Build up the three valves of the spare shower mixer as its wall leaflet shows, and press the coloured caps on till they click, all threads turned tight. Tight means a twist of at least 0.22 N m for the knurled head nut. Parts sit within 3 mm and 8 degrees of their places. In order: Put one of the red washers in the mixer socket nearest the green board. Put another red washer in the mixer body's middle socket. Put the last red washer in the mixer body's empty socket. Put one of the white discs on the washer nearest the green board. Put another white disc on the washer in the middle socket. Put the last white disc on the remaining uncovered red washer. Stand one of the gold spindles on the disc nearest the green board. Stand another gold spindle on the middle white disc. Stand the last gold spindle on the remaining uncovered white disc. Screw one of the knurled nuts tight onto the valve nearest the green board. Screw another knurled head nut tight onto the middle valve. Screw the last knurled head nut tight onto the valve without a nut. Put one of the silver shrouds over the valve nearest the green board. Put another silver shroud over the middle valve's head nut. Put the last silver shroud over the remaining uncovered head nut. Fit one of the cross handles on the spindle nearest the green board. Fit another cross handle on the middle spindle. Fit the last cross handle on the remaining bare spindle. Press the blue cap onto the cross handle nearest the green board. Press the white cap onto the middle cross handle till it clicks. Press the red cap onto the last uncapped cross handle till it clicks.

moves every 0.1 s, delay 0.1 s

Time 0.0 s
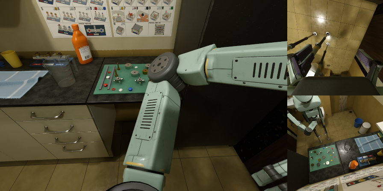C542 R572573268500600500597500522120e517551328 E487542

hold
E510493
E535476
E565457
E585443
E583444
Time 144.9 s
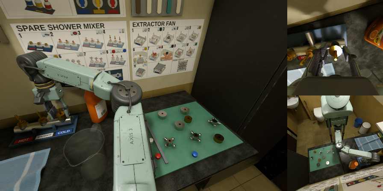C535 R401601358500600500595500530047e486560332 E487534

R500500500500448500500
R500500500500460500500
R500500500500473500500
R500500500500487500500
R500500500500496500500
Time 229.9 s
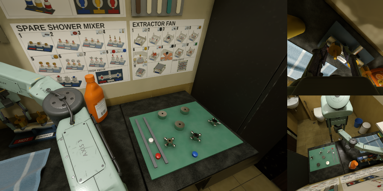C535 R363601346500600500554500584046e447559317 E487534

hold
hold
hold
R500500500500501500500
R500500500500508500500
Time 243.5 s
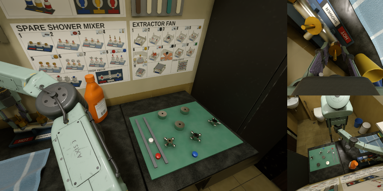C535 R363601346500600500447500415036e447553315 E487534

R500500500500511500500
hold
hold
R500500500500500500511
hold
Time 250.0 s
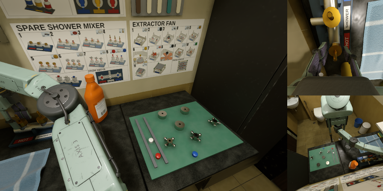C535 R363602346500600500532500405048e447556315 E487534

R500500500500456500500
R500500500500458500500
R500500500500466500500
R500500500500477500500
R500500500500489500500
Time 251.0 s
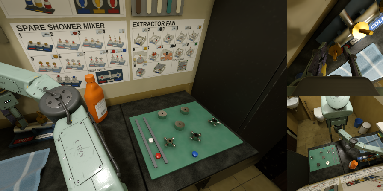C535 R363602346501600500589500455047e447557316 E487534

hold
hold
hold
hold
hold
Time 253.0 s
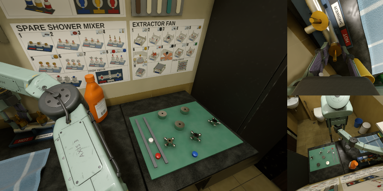C535 R363602346500600500480500402037e447555315 E487534

R500501500500503500500
hold
hold
R501501500500501500510
hold
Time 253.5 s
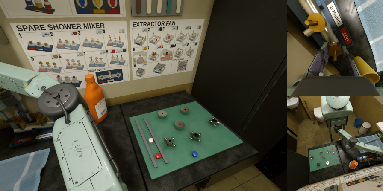C535 R363602346500600500477500403036e447555315 E487534

hold
hold
hold
hold
R500494500
R502486498
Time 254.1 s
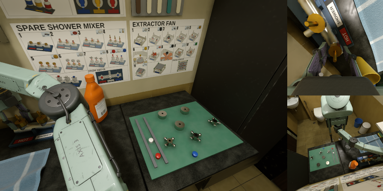C535 R363602346500600500476500403047e447555315 E487534

R510479491
R520477484500499500514e527478507
R531484475500498500500e543477513
R540493469499497500500e551487519
R546497469499497500500e554495519
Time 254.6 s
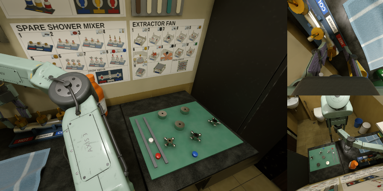C535 R374593338500600501478501402056e465546321 E487534

R549497473499497499500e551503517
R551493480499497499500e550503513
R553490487499496499500
R555487495499493499500
R554484502499490499500
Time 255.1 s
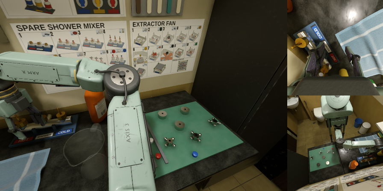C535 R401590327500600501485501401061e493544326 E487534

R552481508498489499500
R551480514499489499500
R549479519499489499500
R548480522499489499500
R548483524499489499500e536500490
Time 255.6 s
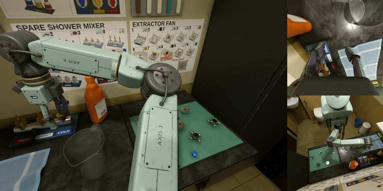C535 R428579333500600500505500400061e516545324 E487534

R550487525499488499500e537502489
R551492524500488499500
R551498524500489500500
R550503523500489500500e535503484
R552507523500488499500e535503482
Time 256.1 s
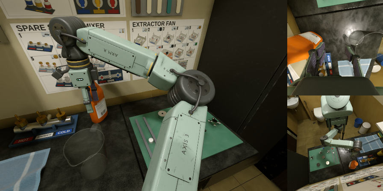C535 R454575346499600500526500403061e536548317 E487534

R551510521500487499500e533506482
R549514521500486499500e531504480
R549517520500485499500e529503479
R548518519500484500500e526508482
R549521520500483500500e525508481
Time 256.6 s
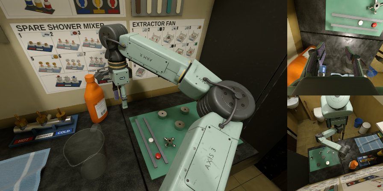C535 R479581357500600500547500412061e549550309 E487534

R547522519501484500500e522509483
R547523518501484499500e520513486
R546525518500484499500e517508485
R546526518500483500500e515508486
R546526517501484500500e514514489
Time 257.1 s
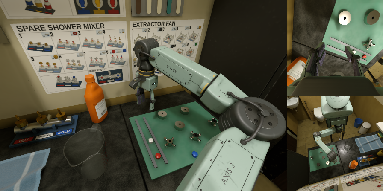C535 R507595368500600499574499432061e563557299 E487534

R540526515501486500500
R533525512500489499500
R520519508500494499500
R510514504
R504508501501500500500
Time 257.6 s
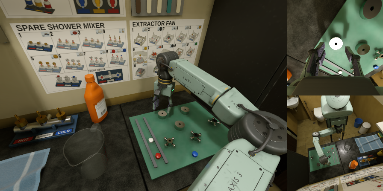C535 R524606374500600499585499448061e567564297 E487534

hold
hold
hold
hold
R499503500
R500507500
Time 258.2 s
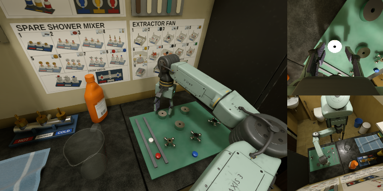C535 R525608374500600500585500448061e567564297 E487534

R500513501
R500516500
R500514500
R500509500
R500506500
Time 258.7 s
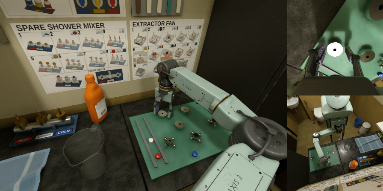C535 R525614375500600500585500448061e568568296 E487534

hold
R500501500
R500500500500500500479
hold
hold
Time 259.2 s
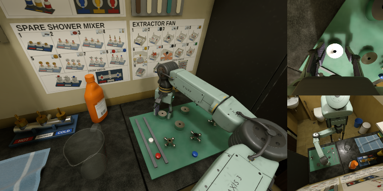C535 R525615375500600500585500448061e568568296 E487534

hold
hold
hold
hold
R500500500500500500493
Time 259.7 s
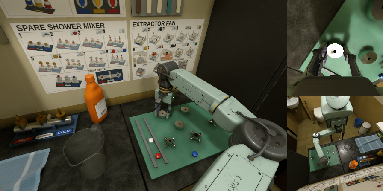C535 R525615375500600500585500448045e568568296 E487534

R500500500500500500504
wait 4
R499494500
R497487499
R489477496
R479469492500499500500
R468467488500494500500
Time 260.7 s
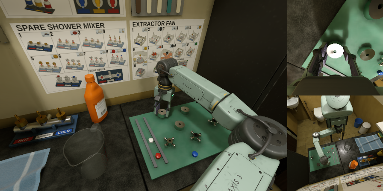C535 R521608373500600500585500448045e566563297 E487534

R461470484500489500500
R456474483499487500500
R454477482499486500500
R453480482499485500500
R453482482500485500500
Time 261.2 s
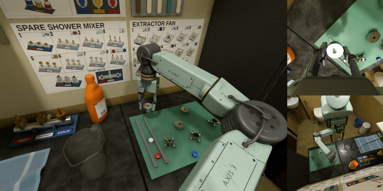C535 R502595366501600500594499465045e561557301 E487534

R453483483500486500500
R452483484500486501500
R450483484499486501500
R450484485500487500500
R449485485500489500500
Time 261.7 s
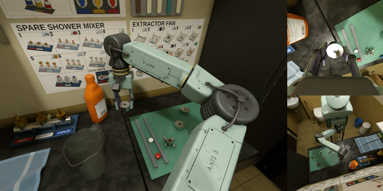C535 R473584355501600500600499493045e545550312 E487534

R450487487500490501500
R450489489500491501500e464488515
R447491490500492501500
R446494493500492500500
R446497496500492500500
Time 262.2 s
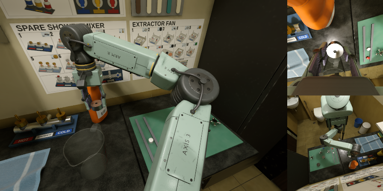C535 R448579349501600500600499509045e529545319 E487534

R446500501500493501500
R446502506501496501500
R447507512501498501500
R451511515
R456514517
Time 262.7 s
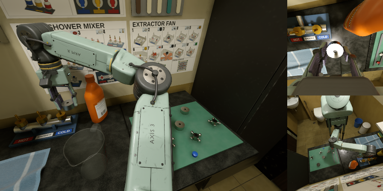C535 R419579350501600500598499519045e502544326 E487534

R464514517
R475513513
R485512508
R493511504
R499510502
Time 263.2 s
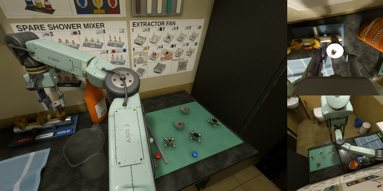C535 R402586357500600500598500520045e484549327 E487534

hold
hold
R500500500
hold
hold
R500504500
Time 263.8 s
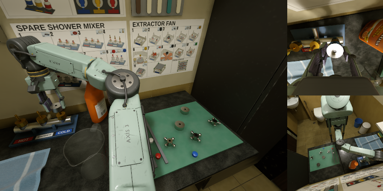C535 R402589357500600500598500519045e484550328 E487534

R500507501
R500509501
R500509500
R500512500
R500515500
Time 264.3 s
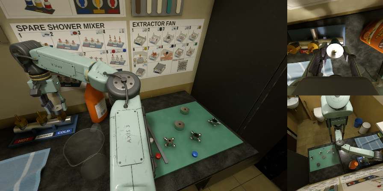C535 R402593358500600500598500519045e485552329 E487534

R500517500
R500517500
R500513500
R500508500
R500503500
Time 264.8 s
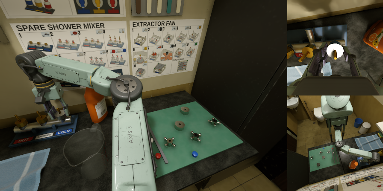C535 R402601358500600500598500519045e487556330 E487534

hold
hold
R500501500500500500513
hold
hold
hold
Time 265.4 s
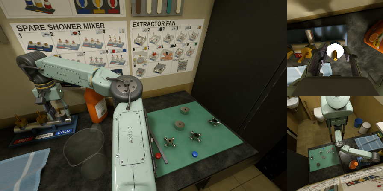C535 R402601358500600500598500519058e487556330 E487534

R500500500
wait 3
R500494500
R501486500
R505473498
R511464496
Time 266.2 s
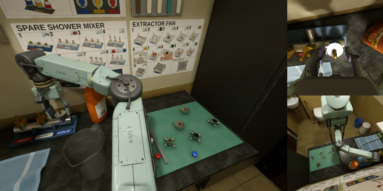C535 R402597358500600500598500519058e487553329 E487534

R523460493500502500500
R534464490499505499503
R543473487499508499500e541481491
R549482485500509500500
R552490485500510500500
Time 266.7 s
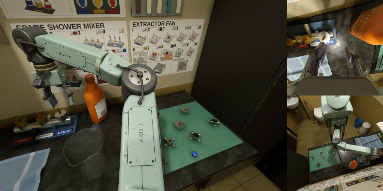C535 R416580353500600500599500513061e498545326 E487534

R554495486499511499500
R553499489499511499500
R554501492499510499500
R555502496499509500500
R555503500499507500500
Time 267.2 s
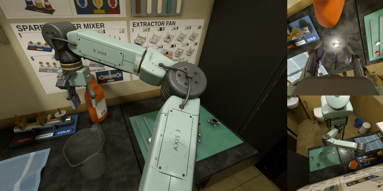C535 R447578347500600501600500492061e532543317 E487534

R554505504499505499500
R554507508499504499500e537509480
R554508512499504500500
R553510513499504499500
R552512512500504499500
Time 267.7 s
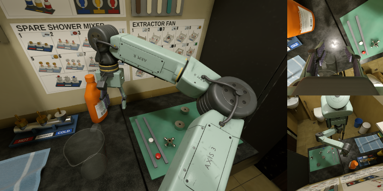C535 R476581351499600500599501483061e552549307 E487534

R552514510500504499500
R552516508500503500500e528506472
R553517506500502500500e526499467
R553518504e524504470
R552519502
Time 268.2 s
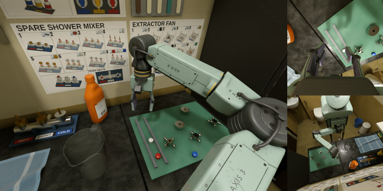C535 R501588355500600500598500478061e564553295 E487534

R550520501e519508473
R551521500e516501470
R550521499e515505473
R547521499
R540520499
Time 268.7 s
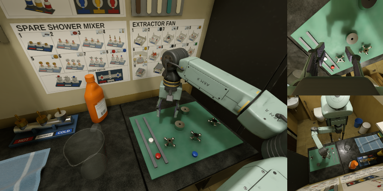C535 R531600356500600500598500478061e576559278 E487534

R530516500
R521514500
R511512500
R504507500
hold
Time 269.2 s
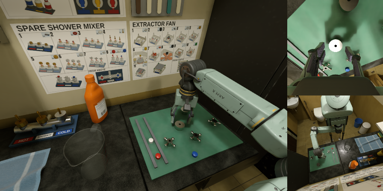C535 R543608356500600500598500478061e579563274 E487534

R500500500
hold
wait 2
R500503500
R500508500
R500514500
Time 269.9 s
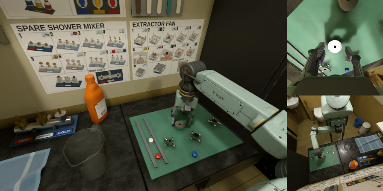C535 R543609356500600500598500478061e579564274 E487534

R500517500
R500515500
R500511500
R500506500
R500503500
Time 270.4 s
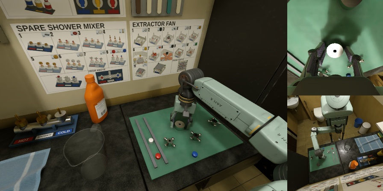C535 R543616356500600500598500478061e580568274 E487534

hold
hold
R500500500500500500478
hold
hold
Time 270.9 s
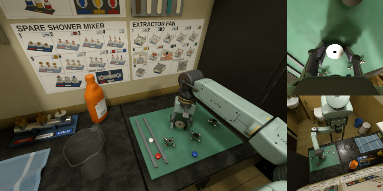C535 R543617356500600500598500478060e580568274 E487534

hold
hold
hold
hold
R500500500500500500493
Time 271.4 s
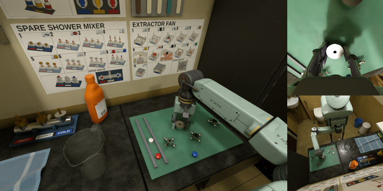C535 R543617356500600500598500478045e580568274 E487534

R500500500500500500504
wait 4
R499493500
R497485500
R489474501
R479466501
R466466502500497499500
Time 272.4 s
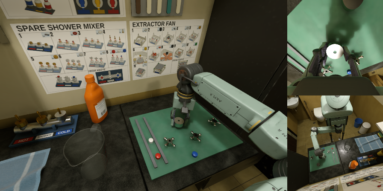C535 R540609356500600500598500478045e579565275 E487534

R456471502500495500500
R449478502499494500500
R447483502500494500500
R445484502500494500500
R446485500500494501500e478485525
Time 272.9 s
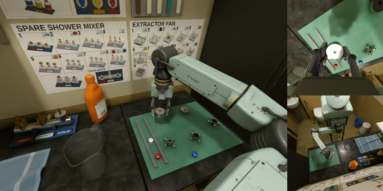C535 R512594357501600500599499488045e568554290 E487534

R446485498500494501500
R447484496500495501500
R446483494500495501500
R446482492500496500500
R448480490500496500500
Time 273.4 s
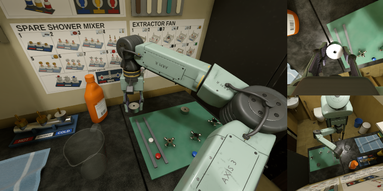C535 R483585354501600500600499498045e554545303 E487534

R449480489500497501500e469482516
R448482489500497501500e466490521
R446486491500496500500e463500527
R446492493500496500500
R445496496500497501500
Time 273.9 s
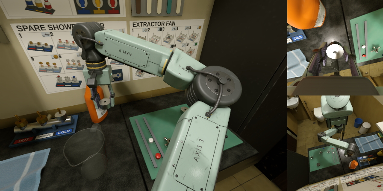C535 R454577349501600500600499504045e534541315 E487534

R444499497500497501500
R444502499501496501500
R444505501501496500500
R444506503501496500500
R444508504501496501500
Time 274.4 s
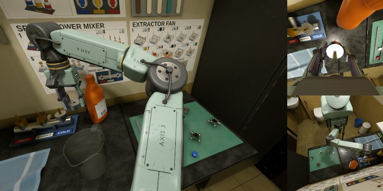C535 R424578348501600499599499511045e507540323 E487534

R444509505501496501500
R445511505500496501500
R446512505500496501500
R447512506501497501500
R450512507501497501500
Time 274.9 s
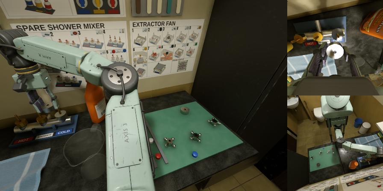C535 R397583350501600499598499517045e484544325 E487534

R462511506501497501500
R475510504
R488510503
R496510502
R500506501
